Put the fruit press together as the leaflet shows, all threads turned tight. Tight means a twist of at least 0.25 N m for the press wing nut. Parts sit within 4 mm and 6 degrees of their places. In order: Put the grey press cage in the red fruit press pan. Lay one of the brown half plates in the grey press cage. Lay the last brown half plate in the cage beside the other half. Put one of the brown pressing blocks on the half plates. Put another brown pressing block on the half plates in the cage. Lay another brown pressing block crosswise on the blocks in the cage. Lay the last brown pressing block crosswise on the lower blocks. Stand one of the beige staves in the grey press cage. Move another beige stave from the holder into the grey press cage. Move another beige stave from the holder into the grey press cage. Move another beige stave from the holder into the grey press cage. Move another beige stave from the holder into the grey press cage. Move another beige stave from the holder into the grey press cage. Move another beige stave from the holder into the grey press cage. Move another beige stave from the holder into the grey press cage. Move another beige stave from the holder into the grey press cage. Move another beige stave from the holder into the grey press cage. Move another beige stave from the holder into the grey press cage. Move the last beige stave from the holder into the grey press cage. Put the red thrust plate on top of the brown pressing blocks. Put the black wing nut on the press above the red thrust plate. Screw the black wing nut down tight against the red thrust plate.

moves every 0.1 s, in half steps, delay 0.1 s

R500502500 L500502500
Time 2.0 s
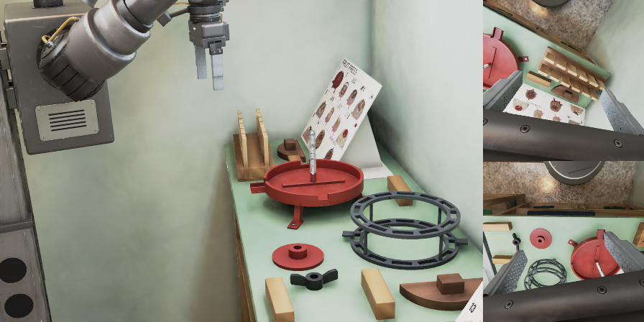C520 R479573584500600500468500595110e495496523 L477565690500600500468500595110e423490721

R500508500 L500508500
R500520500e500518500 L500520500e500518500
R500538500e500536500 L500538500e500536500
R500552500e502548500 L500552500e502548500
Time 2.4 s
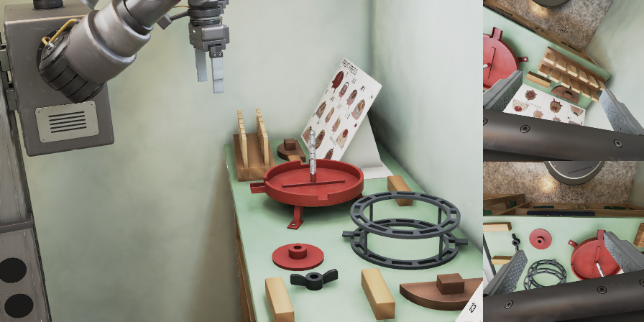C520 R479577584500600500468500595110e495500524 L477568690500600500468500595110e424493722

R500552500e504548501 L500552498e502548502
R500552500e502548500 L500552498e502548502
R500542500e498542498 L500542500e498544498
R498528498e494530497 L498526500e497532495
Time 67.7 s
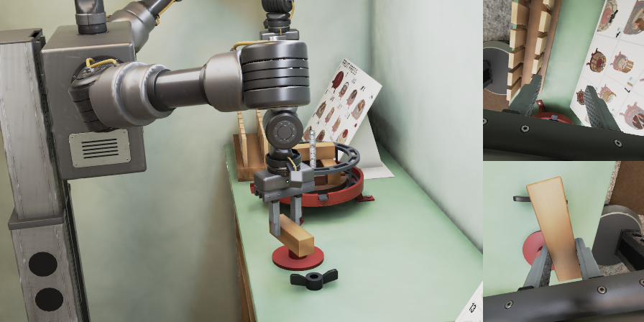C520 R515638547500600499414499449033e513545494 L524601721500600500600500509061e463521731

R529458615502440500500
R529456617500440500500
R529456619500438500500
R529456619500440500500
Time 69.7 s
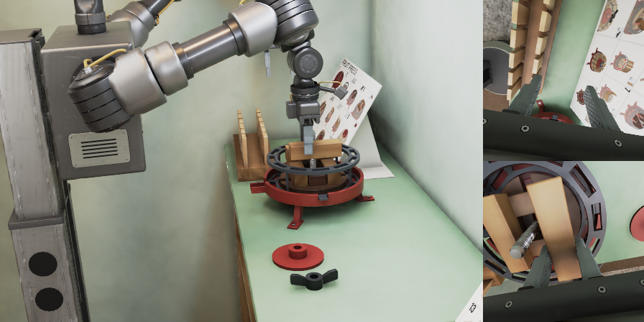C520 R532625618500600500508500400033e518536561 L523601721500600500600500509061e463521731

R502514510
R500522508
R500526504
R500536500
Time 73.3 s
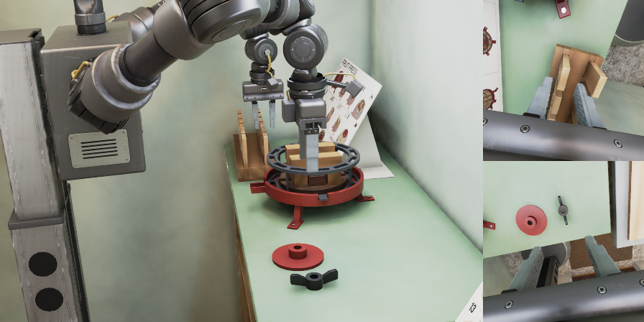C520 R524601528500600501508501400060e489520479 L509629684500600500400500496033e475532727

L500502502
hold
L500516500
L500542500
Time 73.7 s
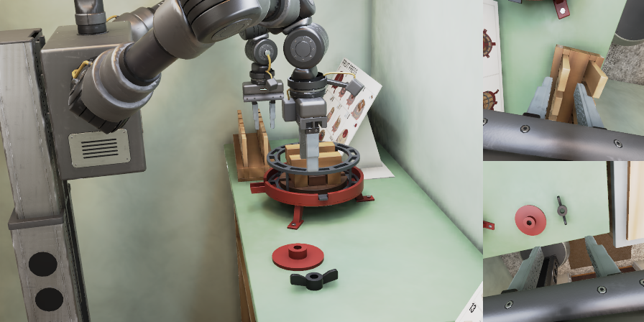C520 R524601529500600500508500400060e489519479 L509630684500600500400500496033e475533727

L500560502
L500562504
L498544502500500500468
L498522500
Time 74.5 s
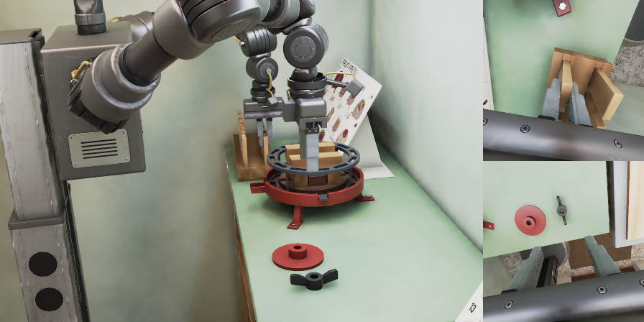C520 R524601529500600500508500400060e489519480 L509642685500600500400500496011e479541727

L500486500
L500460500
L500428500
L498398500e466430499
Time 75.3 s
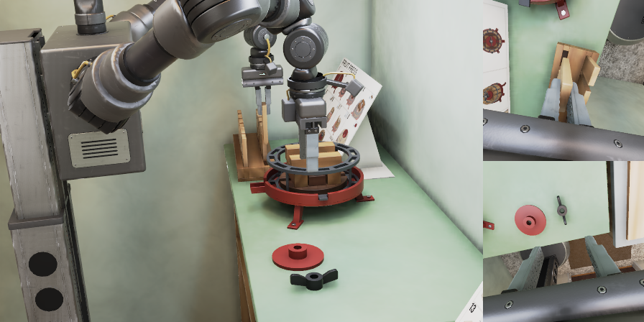C520 R524601529500600500508500400060e489519480 L509614684501600500400501495011e470522726

L535448413500462500500
L539456395500448500500
L541458385500436500500
L541458385500428500500e545478399
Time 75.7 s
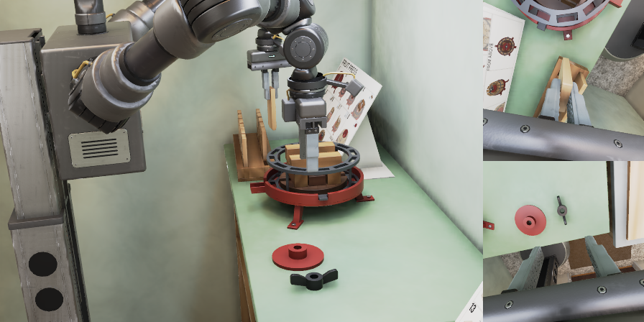C520 R525601529500600500508500400060e489519480 L516603666500600500406500466011e478516709

L541458385500424500500e533468389
L541458385500420498500e525470385
L541464381500418498500e521476379
L543474379500418498500e522490377
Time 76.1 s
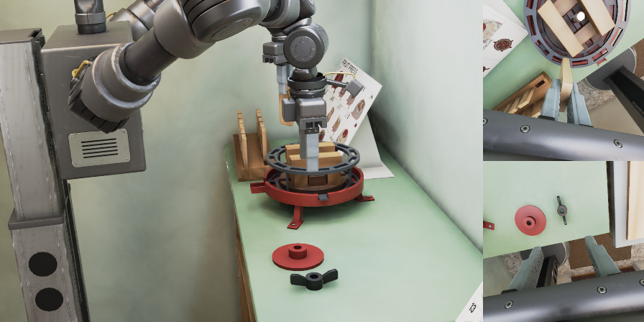C520 R524601529500600500508500400060e489519480 L525593639500600500443500418011e485510685

L543496381500422500500e528512377
L541528385498430500500e533538385
L539554393498440498500e529548391
L537568403500452498500e525556397
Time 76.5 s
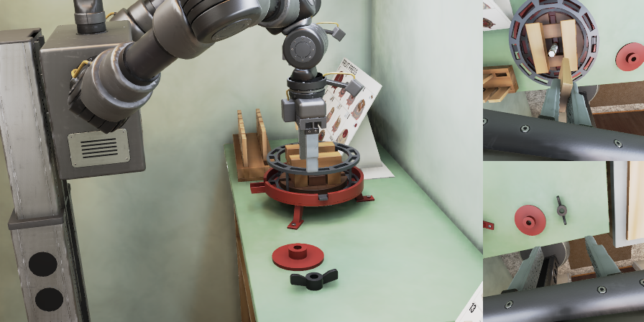C520 R524601529500600500508500400060e489519479 L533595618499600500486500401011e490516660

L530568425500466498500e522556419
L517564452500482498500
L509548480500492498500
L504524496
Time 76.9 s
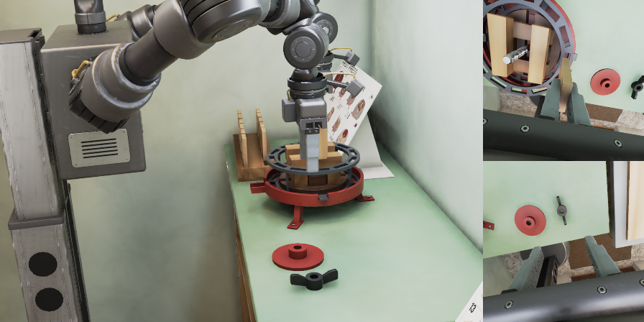C520 R524601528500600500508500400060e489519479 L538608604500600500507500400011e494526648

L502508502
hold
hold
L500506502
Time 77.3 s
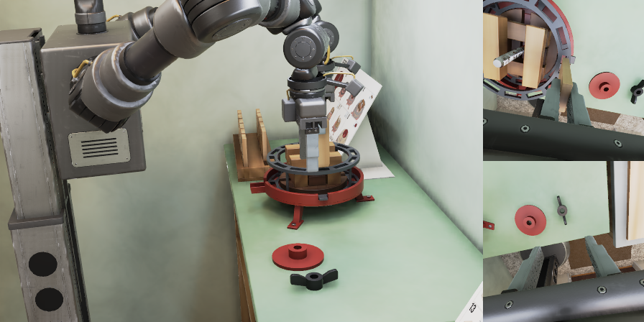C520 R524601529500600500508500400060e489519479 L538609604500600500507500400011e494526648

L502510506
L502518506
L500526502
L498542500
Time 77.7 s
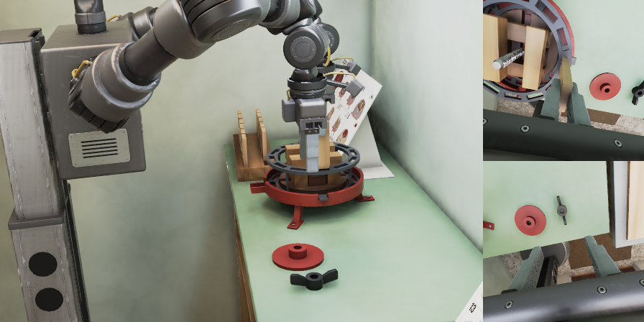C520 R524601529500600500508500400060e489519479 L539612605500600500507500400011e495528649

L500556500
L500566500
L500566500
L500560500
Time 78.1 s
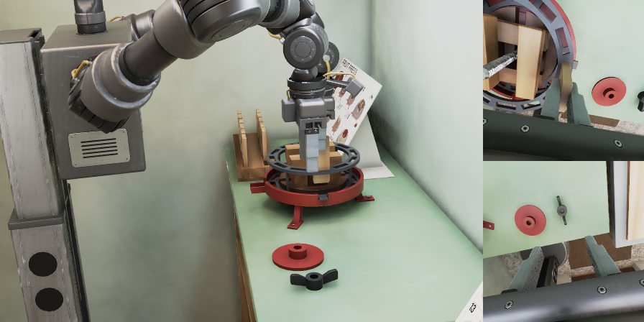C520 R524601529500600500508500400060e489519479 L539623605500600500507500400011e499536649

L500546500
L500528500
hold
hold
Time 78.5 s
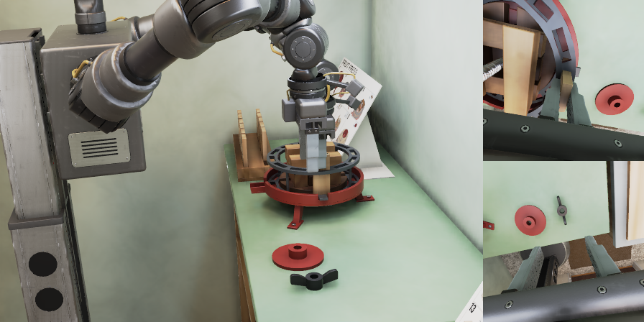C520 R524601529500600500508500400060e489519479 L539631605500600500507500400011e500540649

L500504500500500500510
L500504500500500500508
hold
hold
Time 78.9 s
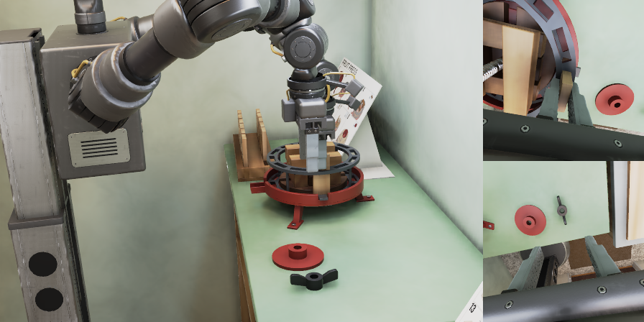C520 R524601529500600500508500400060e489519479 L539631605500600500507500400021e500540649

L498496500
L498472500
L498448504
L492440516500496498500
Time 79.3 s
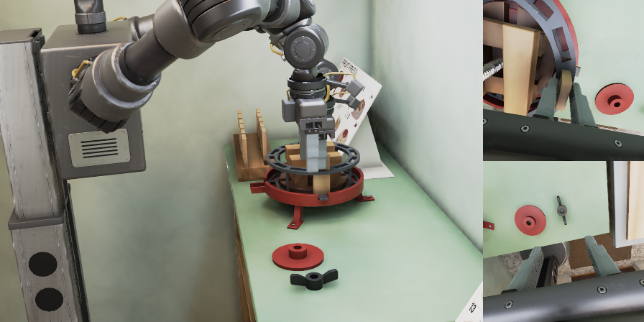C520 R524601529500600500508500400060e489519479 L539627605500600500507500400019e499537650

L481452533500488498500
L464476567500474496500
L449500595500458494513e499482616
L441514610502444492500e494490624
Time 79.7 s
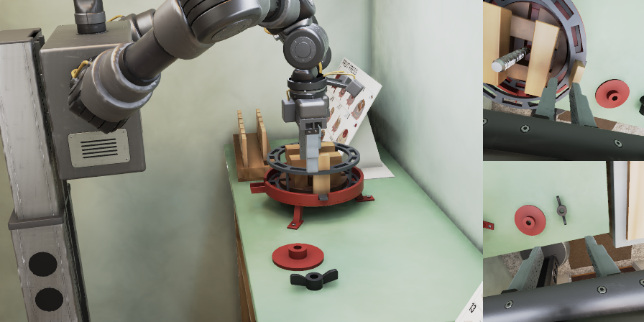C520 R524601528500600500508500400060e489519479 L533619614503600501520500402019e498530666

L437516616504434492500
L435518616506428492500e485498604
L435520616508424492500e476484585
L433520618510420492500e472480575
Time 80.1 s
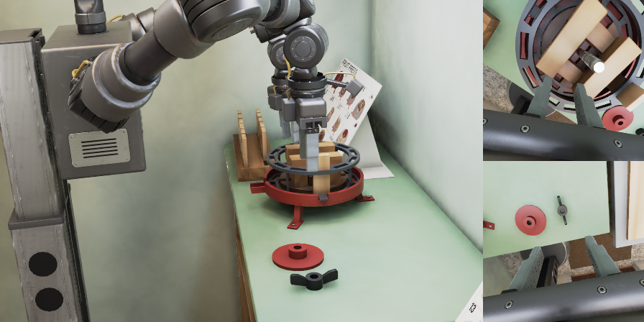C520 R524601529500600500508500400060e489519479 L521622637508600506562500422032e495529688

L433518618510420492500e472486569
L432520622512420494500e470482563
L433518620512426496500e468486559
L433518618510434498500e466496567
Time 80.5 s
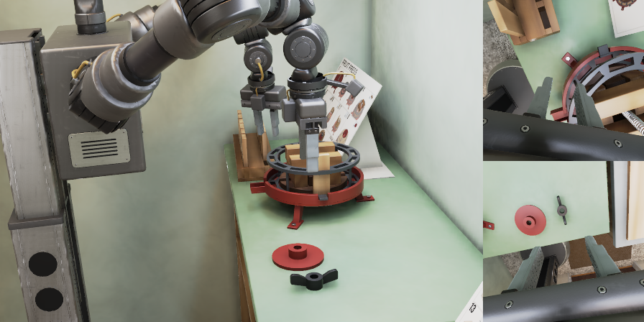C520 R524601529500600500508500400060e489519479 L507626662507598517594499466032e488526701

L435518610510444500500
L447516589508460502500
L462512563504474502500
L479506533
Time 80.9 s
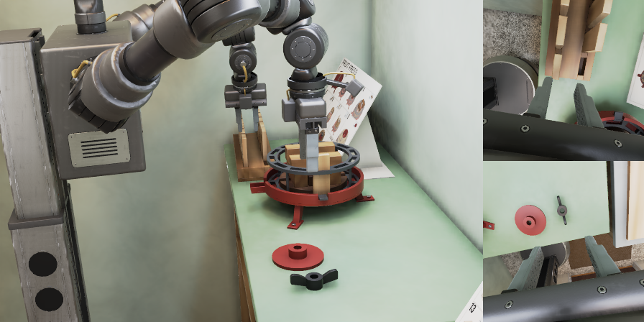C520 R524601529500600500508500400060e489519479 L495629682500597523600500501032e482527715

L492504512502496500500
L500502500
hold
hold
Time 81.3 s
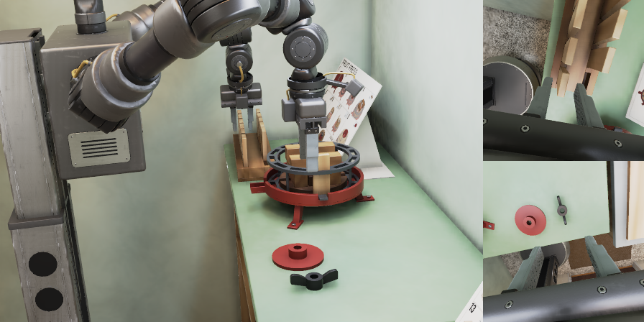C520 R524601529500600500508500400060e489519479 L494629685499597524600500505032e481528716

hold
L500528502
L502554500
L502562500
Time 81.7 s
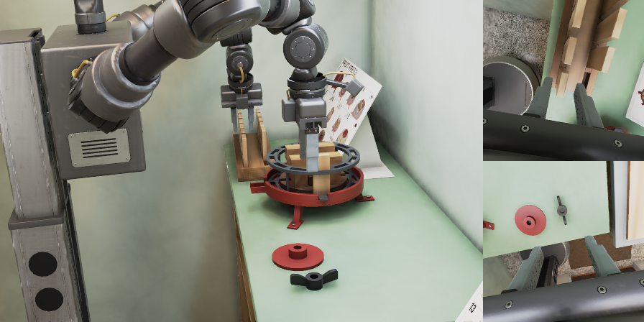C520 R524601529500600500508500400060e489519479 L493633685499597524600500505032e484532716

L502552500500500500468e520536493
L500532502
hold
hold
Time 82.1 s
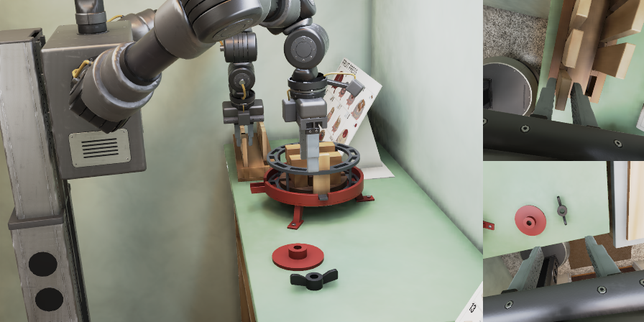C520 R525601529500600500508500400060e489519479 L494641685499597524600500505012e487537715

hold
L500502500
hold
Le500480486
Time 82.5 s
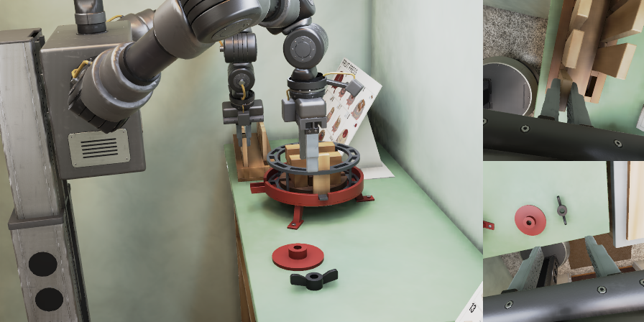C520 R524601529500600500508500400060e489519479 L494641685499597524600500505011e486537715

Le501462472
Le501454462
Le501454460
L500484500
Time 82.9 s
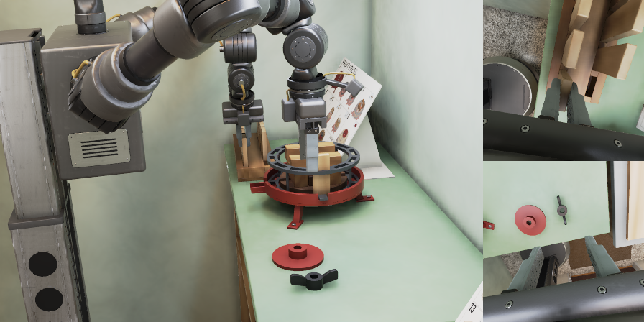C520 R524601529500600500508500400060e489519479 L494641685499597524600500505011e487529708

L500458500e478472513
L500424500e463478541
L500394502e447454538
L500382500e439428518
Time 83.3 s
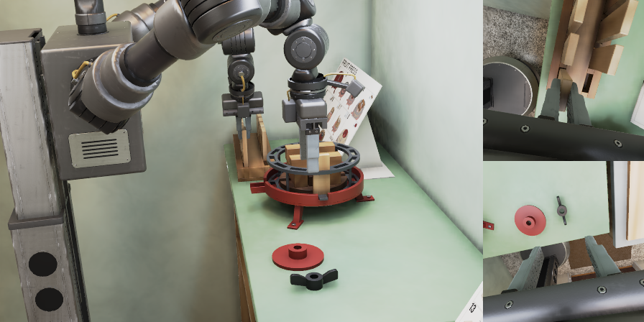C520 R525601529500600500508500400060e489519479 L494630685499597524600500504011e480522713

L502386494e440422502
L517406474500506502500e463436479
L537434451500512502500e493456454
L558456428500522500500e520470427
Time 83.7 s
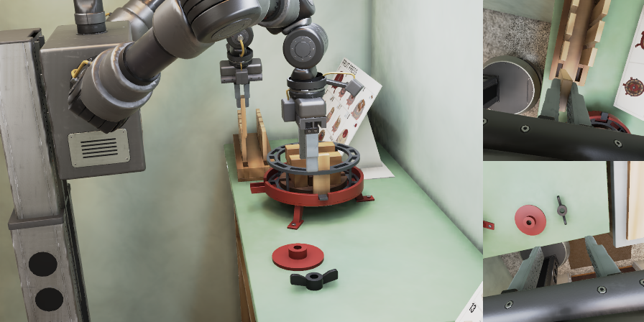C520 R524601529500600500508500400060e489519479 L496609682500597524600500502011e472508710

L573464410500530500500
L579464398500538500500
L579464396500542500500
L577466398500546498500e521486403
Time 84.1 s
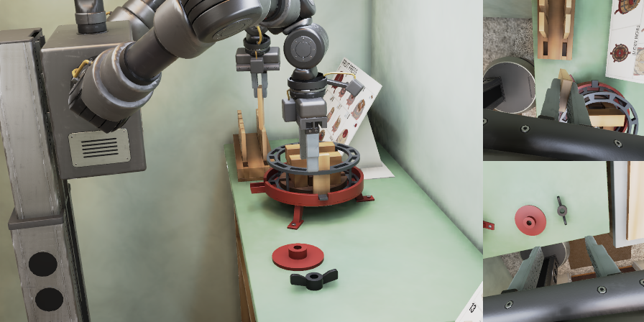C520 R525601529500600500508500400060e489519480 L511600663504597524598501480011e478505691

L579466398500548498500e513488402
L579466398498548498500e511492402
L581466396498550498500
L581476396500548498500
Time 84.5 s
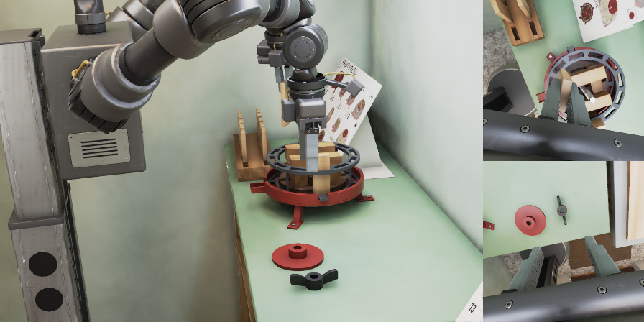C520 R524601529500600500508500400060e489519479 L527593642512597521586501448011e481503670

L581490396500546498500
L581512396500542498500
L579532398500538498500
L566552414500528498500e534578417
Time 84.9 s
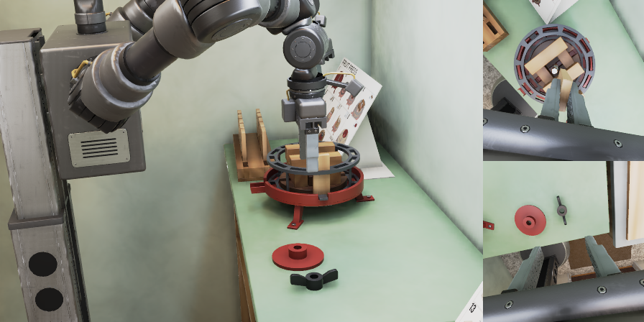C520 R524601529500600500508500400060e489519479 L543592621517597516566501425011e485511648

L552564435498518498500e540586443
L531570463498510498500e537576473
L514566488e530556495
L502548500
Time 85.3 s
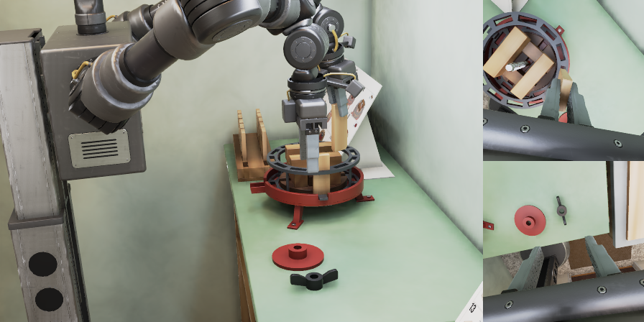C520 R525601529500600500508500400060e489519479 L552604609520597514556500417011e492526641

hold
L498506502500500500500
hold
L500502500
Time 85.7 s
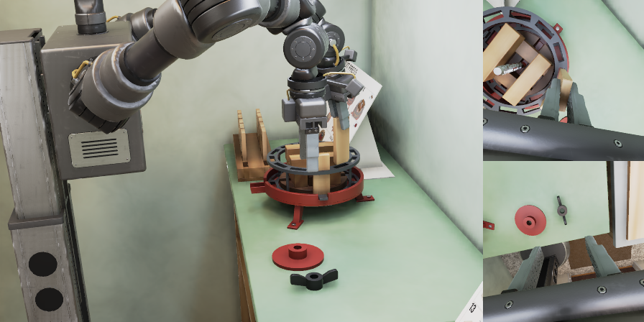C520 R524601529500600500508500400060e489519479 L552609609520597513556500417011e493528642

hold
hold
L498506502500500502500
L498510502
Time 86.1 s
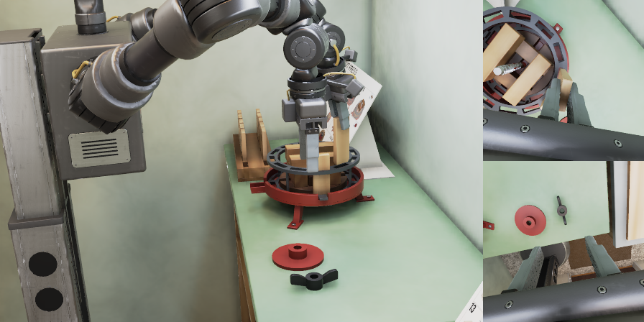C520 R524601529500600500508500400060e489519479 L552609609520597513556500417011e493528641

L498518500498498502500
L500526500
L500542500500500500500
L500556500
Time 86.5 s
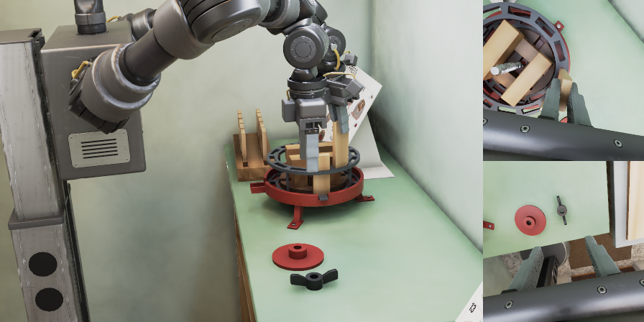C520 R524601529500600500508500400060e489519479 L552613609519597513557500418011e495531642

L498566500
L498568500
L500560500
L500546500e514538504
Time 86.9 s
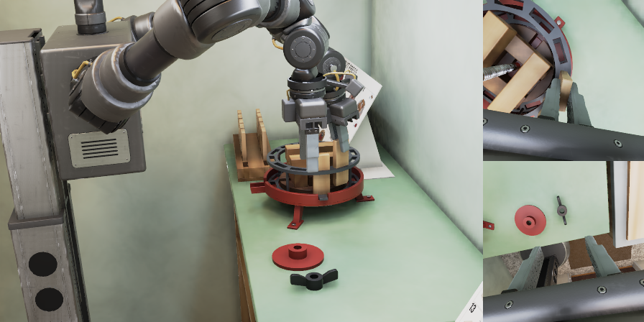C520 R524601529500600500508500400060e489519479 L552626609519597513556500417011e498539642

L498526500
hold
hold
L500504500
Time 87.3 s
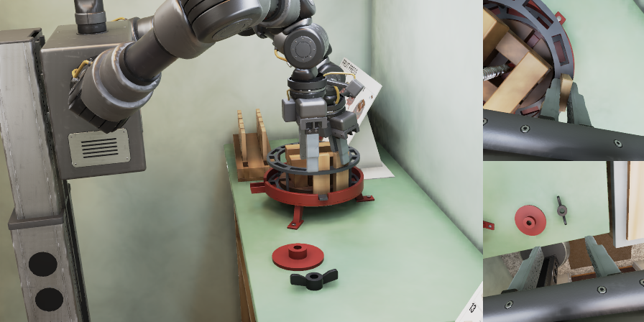C520 R524601529500600500508500400060e489519479 L552630609519597513556500417011e499542643

hold
hold
L500504500500500502510
L500504500500500502508
hold
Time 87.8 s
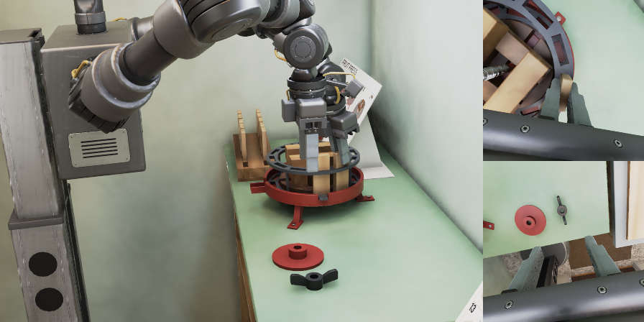C520 R524601529500600500508500400060e489519479 L552630609519597513556501417017e499542642

hold
L500486502
L498462502
L494438510500498500500
